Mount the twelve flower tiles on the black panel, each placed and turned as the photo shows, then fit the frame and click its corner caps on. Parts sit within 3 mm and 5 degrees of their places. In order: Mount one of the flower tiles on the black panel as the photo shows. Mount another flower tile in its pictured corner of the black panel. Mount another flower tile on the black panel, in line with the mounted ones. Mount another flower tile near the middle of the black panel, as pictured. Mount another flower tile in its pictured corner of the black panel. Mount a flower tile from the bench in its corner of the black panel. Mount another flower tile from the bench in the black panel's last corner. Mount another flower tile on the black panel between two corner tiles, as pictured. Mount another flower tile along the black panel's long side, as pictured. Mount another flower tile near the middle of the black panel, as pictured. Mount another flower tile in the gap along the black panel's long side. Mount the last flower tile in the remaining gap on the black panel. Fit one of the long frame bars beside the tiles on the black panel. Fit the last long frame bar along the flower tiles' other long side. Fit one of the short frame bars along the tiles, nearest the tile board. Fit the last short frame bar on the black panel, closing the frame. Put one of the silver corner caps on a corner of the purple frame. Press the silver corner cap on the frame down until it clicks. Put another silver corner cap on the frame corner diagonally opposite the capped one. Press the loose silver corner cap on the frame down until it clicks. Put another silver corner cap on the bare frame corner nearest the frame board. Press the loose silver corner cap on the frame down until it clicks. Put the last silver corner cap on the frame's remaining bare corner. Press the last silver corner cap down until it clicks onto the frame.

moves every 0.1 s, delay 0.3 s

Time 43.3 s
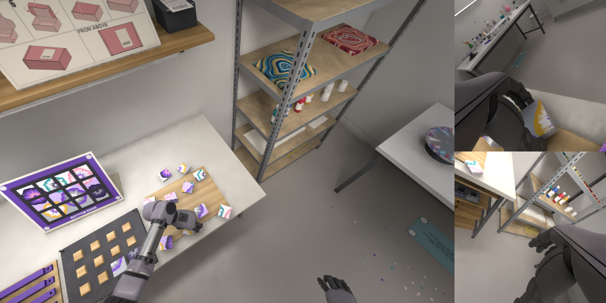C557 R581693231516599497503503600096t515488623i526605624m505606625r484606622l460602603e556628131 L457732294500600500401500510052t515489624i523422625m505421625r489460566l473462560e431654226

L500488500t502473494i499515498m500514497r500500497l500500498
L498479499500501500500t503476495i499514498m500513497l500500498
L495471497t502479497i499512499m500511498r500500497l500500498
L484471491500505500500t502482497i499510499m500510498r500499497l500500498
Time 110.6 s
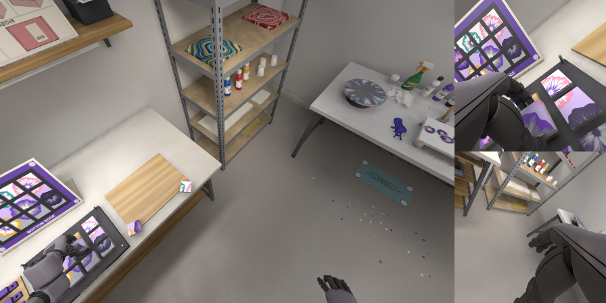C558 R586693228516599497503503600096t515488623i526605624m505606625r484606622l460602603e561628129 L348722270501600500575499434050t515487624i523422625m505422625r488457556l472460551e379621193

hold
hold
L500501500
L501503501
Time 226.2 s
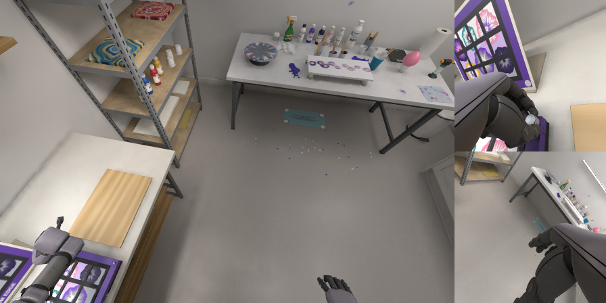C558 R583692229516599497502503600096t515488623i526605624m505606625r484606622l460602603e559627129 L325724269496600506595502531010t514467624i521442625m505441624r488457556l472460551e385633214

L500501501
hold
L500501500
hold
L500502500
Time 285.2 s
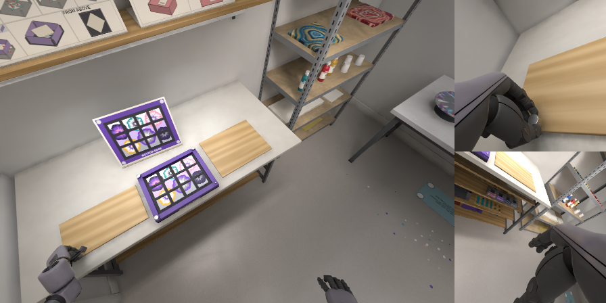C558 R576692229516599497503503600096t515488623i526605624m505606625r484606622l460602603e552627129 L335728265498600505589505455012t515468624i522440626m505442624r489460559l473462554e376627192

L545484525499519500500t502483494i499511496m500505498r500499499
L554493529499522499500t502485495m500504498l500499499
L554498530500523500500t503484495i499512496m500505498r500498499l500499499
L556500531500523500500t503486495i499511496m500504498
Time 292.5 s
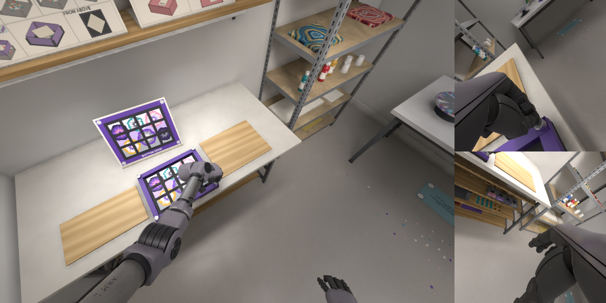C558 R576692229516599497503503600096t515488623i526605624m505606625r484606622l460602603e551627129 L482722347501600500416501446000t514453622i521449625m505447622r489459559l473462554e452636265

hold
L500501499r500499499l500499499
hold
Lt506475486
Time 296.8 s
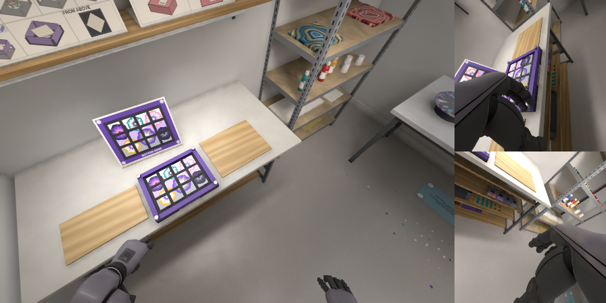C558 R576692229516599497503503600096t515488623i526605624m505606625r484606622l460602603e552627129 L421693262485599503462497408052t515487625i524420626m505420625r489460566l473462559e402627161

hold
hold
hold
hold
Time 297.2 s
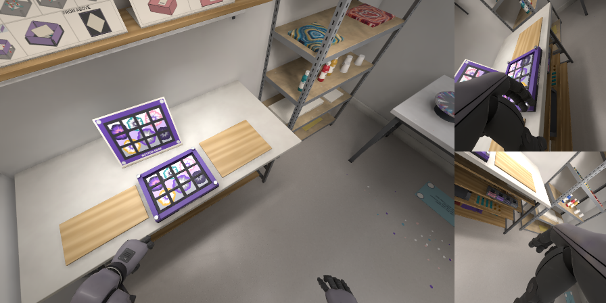C558 R576692229516599497503503600096t515488623i526605624m505606625r484606622l460602603e552627129 L421693262484599503462497408052t515487625i524420626m505420625r489460566l473462559e402627161

done
